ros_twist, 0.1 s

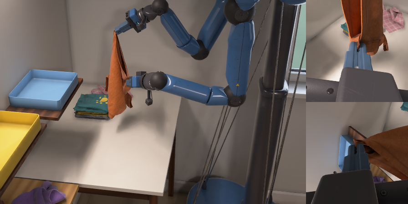R 595 -2 513, 85 0 -53, -50 -34 -80, 2. L 525 115 312, 68 -61 -42, -73 -62 -28, 3. Base. Camera 163 1789 1232, 13 -85 -51, -99 -15 0

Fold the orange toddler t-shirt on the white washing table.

right_twist: {linear: {x: 0.000, y: 0.000, z: 0.000}, angular: {x: 0.00, y: 0.00, z: 0.00}}
right_gripper: {position: 0.001}
left_twist: {linear: {x: 0.000, y: 0.000, z: 0.000}, angular: {x: 0.00, y: 0.00, z: 0.00}}
left_gripper: {position: 0.001}
cmd_vel: {linear: {x: 0.000, y: 0.000}, angular: {z: 0.00}}
